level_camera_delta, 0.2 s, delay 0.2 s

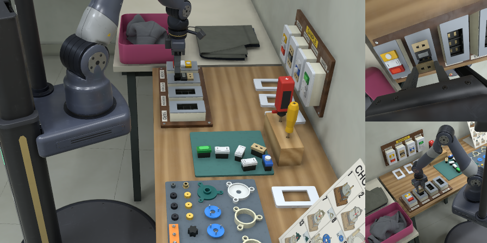R -6 843 1542, -1 100 -1, 6 -1 -100, 43. Base. Camera 943, 1 58 82, 100 -2 0

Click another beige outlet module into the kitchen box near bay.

R500516500500500500490 B500500500
